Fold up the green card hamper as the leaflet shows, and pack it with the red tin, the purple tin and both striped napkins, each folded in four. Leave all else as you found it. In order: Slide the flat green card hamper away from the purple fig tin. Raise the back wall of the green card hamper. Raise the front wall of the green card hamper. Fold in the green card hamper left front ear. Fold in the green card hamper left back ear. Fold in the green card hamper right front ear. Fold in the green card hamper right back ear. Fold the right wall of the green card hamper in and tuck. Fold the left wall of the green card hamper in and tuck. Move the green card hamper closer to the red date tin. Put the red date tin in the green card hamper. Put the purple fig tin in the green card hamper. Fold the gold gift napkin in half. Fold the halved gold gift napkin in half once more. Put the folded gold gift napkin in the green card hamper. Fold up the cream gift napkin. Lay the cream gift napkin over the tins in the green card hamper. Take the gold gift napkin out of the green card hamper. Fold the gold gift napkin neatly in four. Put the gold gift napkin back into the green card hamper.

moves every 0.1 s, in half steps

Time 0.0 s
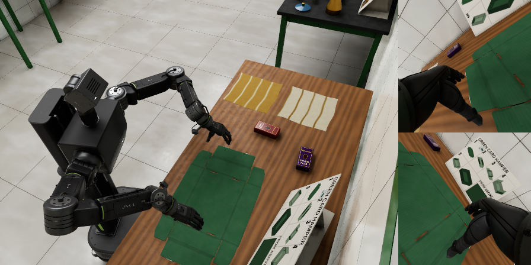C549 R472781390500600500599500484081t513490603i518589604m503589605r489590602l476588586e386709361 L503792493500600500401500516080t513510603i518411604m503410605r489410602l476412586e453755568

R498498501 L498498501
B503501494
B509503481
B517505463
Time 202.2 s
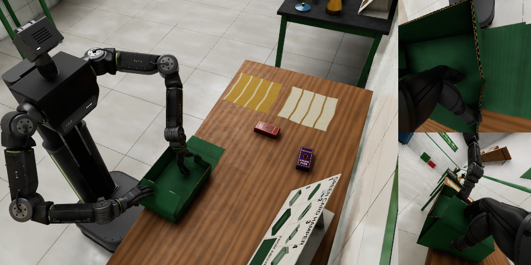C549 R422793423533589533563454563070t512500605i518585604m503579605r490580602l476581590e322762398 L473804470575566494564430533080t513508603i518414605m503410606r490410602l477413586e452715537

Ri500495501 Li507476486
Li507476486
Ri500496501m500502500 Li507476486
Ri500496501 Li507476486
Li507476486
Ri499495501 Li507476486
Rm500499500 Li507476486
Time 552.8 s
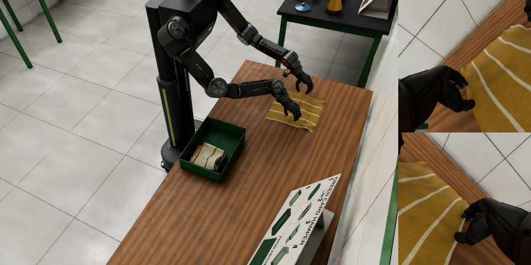C549 R597805542502600499589498454034t513518604i517564605m503565605r489565602l477566592e502747537 L620805588502600498411503546034t513482604i518437605m503435605r489435602l477433592e549756657

R498538501501500504500 L497540499t500503500i500499500
R498532501 L497534499
R497526499 L498526501
R497520499 L498520501
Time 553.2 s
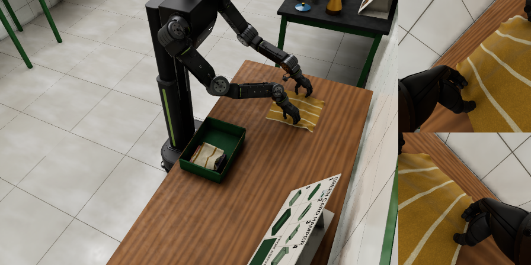C549 R597811542500600500589500454037t513515604i517564605m503564605r489565602l477566592e503747540 L620811588501600499411502546037t513486604i518436605m503435605r489435602l477433592e548756654

R498512501
hold
hold
hold
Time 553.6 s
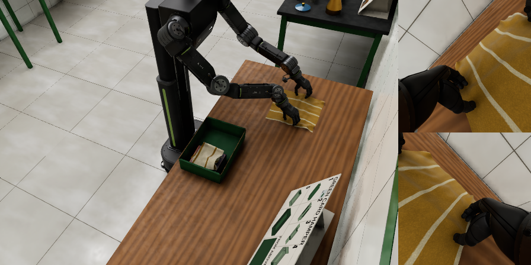C549 R597813542500600500589500454037t513514604i517564605m503564605r489565602l477566592e504747541 L620813588501600500411502546037t513485604i518436605m503435605r489435602l477433592e548756654

hold
hold
R497502499
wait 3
Rt500504500i500496500m500495500r500495500l500495500 Lt500495500i500505500m500504500r500505500l500505500
R498502501499500498500
Rt500504500i500496500r500495500l500495500 L498502501499500498500i500505500m500504500r500505500l500505500
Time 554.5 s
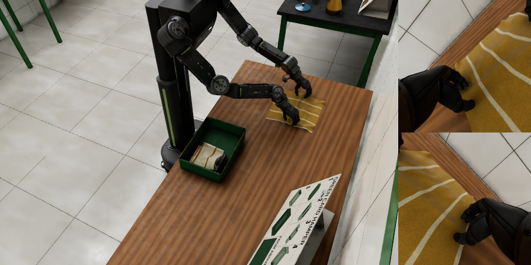C549 R597813542501600500589499454032t513516604i517560605m503560605r489561602l477562592e504747541 L620813588501600500411502546030t512482604i518440605m503439605r489440602l477438592e548756654

Rt500504500i500496500m500496500r500495500l500495500 Lt500496500i500505500m500504500r500505500l500505500
Ri500496500m500495500r500495500l500495500 L498502501t500496500i500505500m500504500r500505500l500505500
R497502499t500504500i500496500r500495500l500495500 Li500505500m500504500r500505500l500505500
Rt500504500i500496500m500495500r500495500l500495500 Lt500496500i500505500m500504500r500505500l500505500
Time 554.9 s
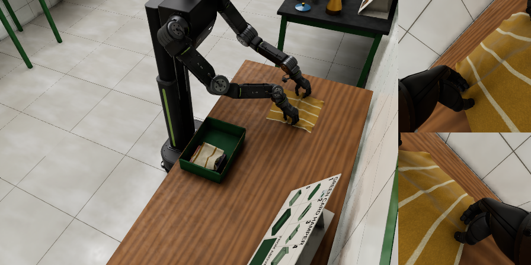C549 R597813543501600499589499455024t512519604i517556605m503555605r489555602l477556592e504747541 L620813588502600499411502546022t512480604i517446605m503444605r489445602l477443592e548756654

Rt500504500i500496500m500495500r500495500l500495500 Lt500496500i500505500m500504500r500505500l500505500
Rt500505500i500496500m500495500r500495500l500495500 Lt500495500i500505500m500504500r500505500l500505500
Rt500505500i500496500m500495500r500495500l500495500 Lt500495500i500505500m500504500r500505500l500505500
Rt500505500i500496500m500495500r500495500l500495500 Lt501495500i500505500m500505500r500505500l500505500
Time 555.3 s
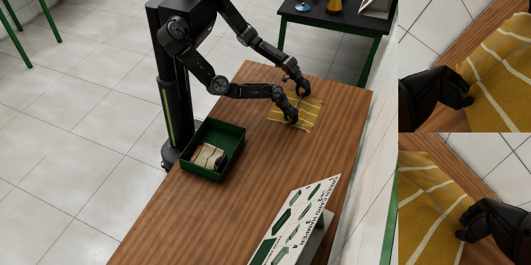C549 R597813543501600500589499455015t512522604i517551605m503549605r489549602l476550592e504747541 L620813588502600499411502546013t512476605i518452606m503449605r489452602l477450592e548756654

Rt500505500i500496500m500495500r500495500l500495500 Lt501495500i500505500m500505500r500505500l500505500
Rt500505500i500495500m500495500r500495500l500495500 Lt500495500i500506500m500505500r500505500l500505500
Rt500506500i500495500m500495500r500495500l500495500 Lt500494500i500506499m500505500r500505500l500505500
Rt500506500i500495500m500495500r500495500l501494500 Lt500494500i500506498m500505500r500505500l500506500
